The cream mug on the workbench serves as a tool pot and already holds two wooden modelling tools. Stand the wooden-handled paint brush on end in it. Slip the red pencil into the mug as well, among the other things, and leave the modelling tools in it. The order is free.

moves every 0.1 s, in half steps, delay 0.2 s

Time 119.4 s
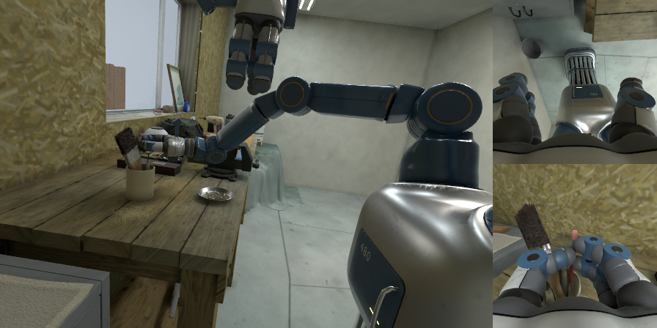C514 R429546436406497467467503594000t500490608i515508612m484507612e536498432 L503497342500600500507500600115t500572616i515429617m485429617e566424301

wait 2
Rt500504496i500495496m500497498
Rt500501500i500499500m500499500
Rt500499500i500501500m500501500
Rt500498500i500502501m500502501
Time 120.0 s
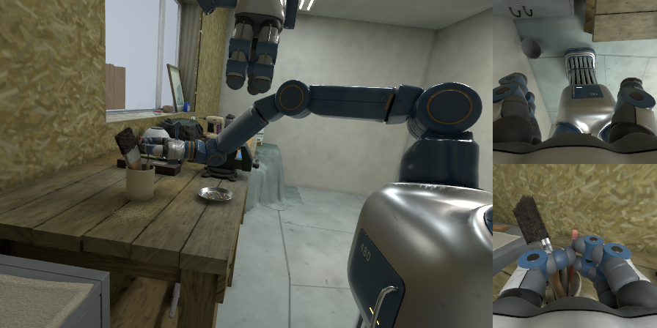C514 R429547436406497467467503594000t500490608i515508612m484507612e536500432 L503497342500600500507500600115t500572616i515429617m485429617e566424301

Rt500497500i500504499m500503501
Rt500493500i500508499m500508498
Rt500491500i500510498m500510497
Rt500492500i500509498m500510498
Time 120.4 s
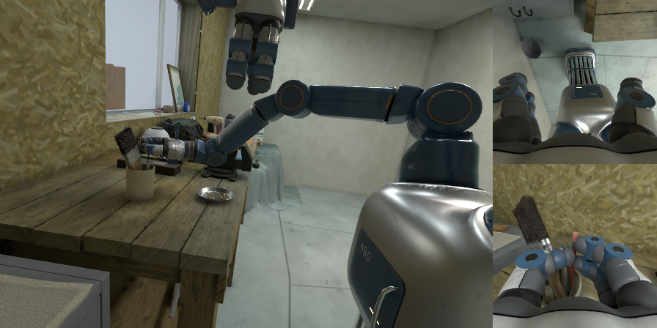C514 R430547436406497467467503594000t500488608i515510612m484509612e536499432 L503497342500600500507500600115t500572616i515429617m485429617e566424301

Ri500506499
hold
hold
hold
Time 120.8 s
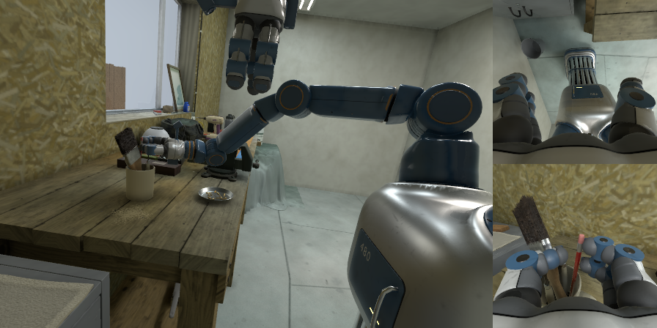C514 R430547436406497467467503594016t500480608i515519609m484518610e536499432 L503497342500600500507500600115t500572616i515429617m485429617e566424301

R509496504
R524488509
R542478514
R555472518
R566468521t500495500i500505500m500505500
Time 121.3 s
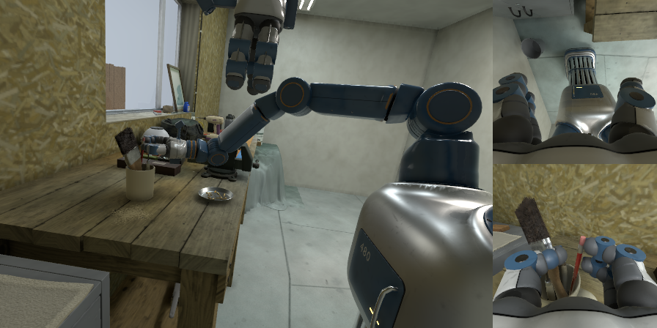C514 R432546437406497467467503594018t500479608i515520610m484520610e537496433 L503497342500600500507500600115t500572616i515429617m485429617e566424301

R573462526t500489500i500511500m500511500e524430520
R575462526
R570464523
R562468522
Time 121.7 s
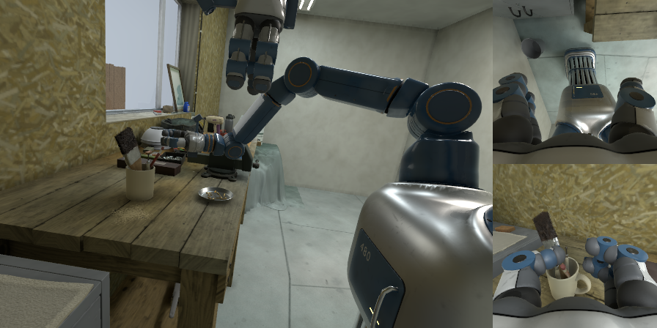C514 R443541441406497467467503594022t500477608i515522610m484522610e541482438 L503497342500600500507500600115t500572616i515429617m485429617e566424301

R553470520
R546476515
R537482511
R524488507
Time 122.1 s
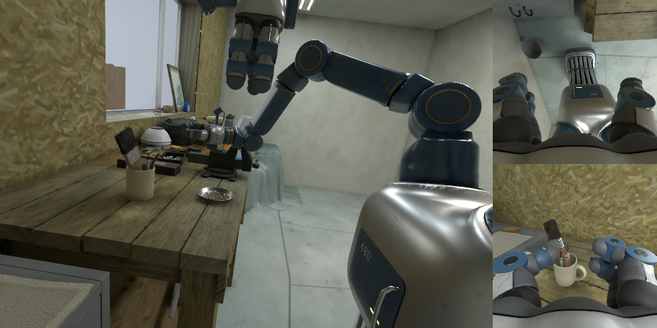C514 R459533447406497467467503594039t500468608i515530610m484530610e548470442 L503497342500600500507500600115t500572616i515429617m485429617e566424301

R511494504
R502498502
hold
hold
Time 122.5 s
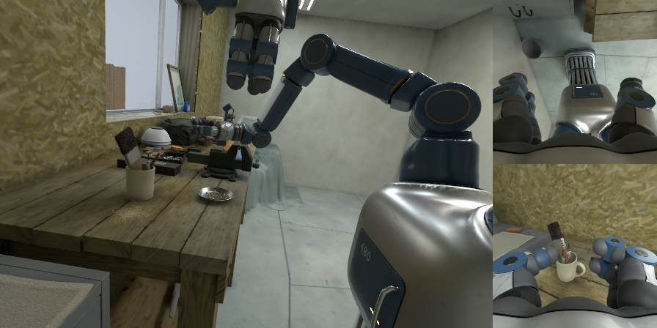C514 R465530449406497467467503594040t500468608i515531610m484531610e551466443 L504497342500600500507500600115t500572616i515429617m485429617e566424301

hold
hold
hold
hold
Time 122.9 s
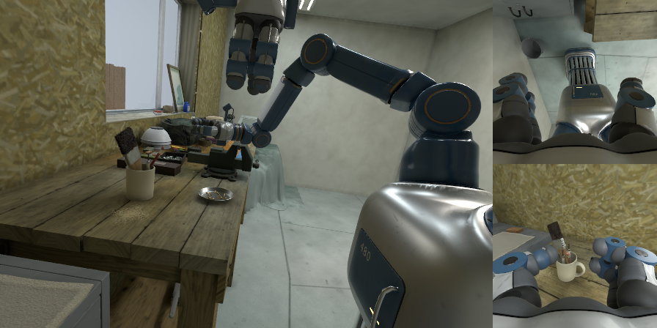C514 R465530449406497467467503594040t500468608i515531610m484531610e551466443 L503497342500600500507500600115t500572616i515429617m485429617e566424301

hold
hold
hold
hold
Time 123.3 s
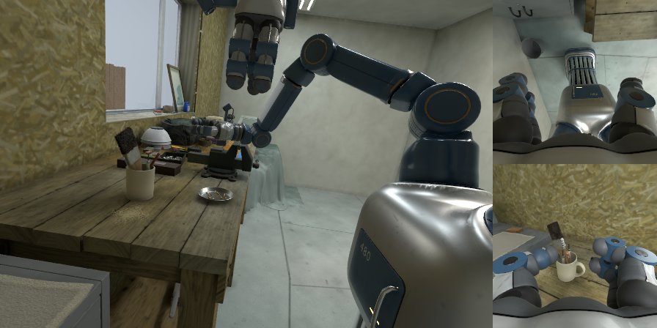C514 R465530449406497467467503594040t500468608i515531610m484531610e551466443 L503497342500600500507500600115t500572616i515429617m485429617e566424301

done
